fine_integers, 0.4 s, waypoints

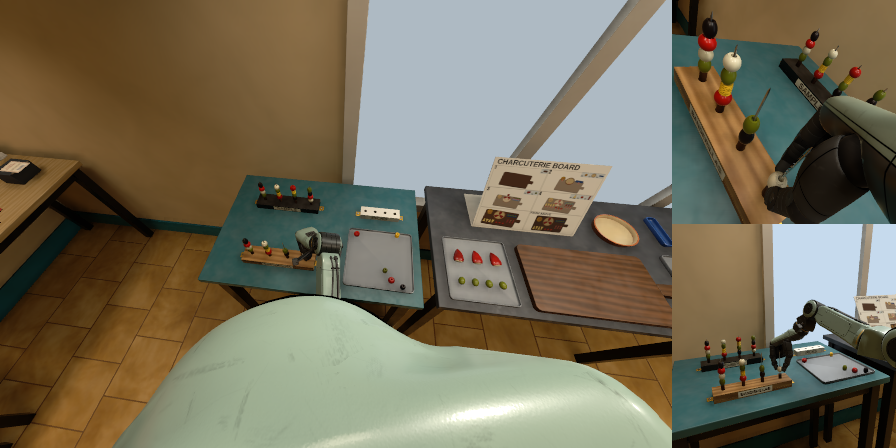R 549 -55 80, -2 14 -99, 99 11 -1, 7, tips 20 37 148, 21 72 150, 8 54 76, -14 52 67. Base. Camera 97 -24 927, 53 -19 -83, -34 -94 0
54938,-5480,8048,-20253,-22533,-1377,728,2047,3659,14815,2117,7185,15007,814,5410,7616,-1375,5212,6727,0,0,0

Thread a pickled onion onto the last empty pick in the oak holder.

54988,-5494,7321,-20309,-22572,-1418,0,2235,4894,14496,2291,6099,14632,808,5384,7631,-1374,5220,6729,-5,3,-1
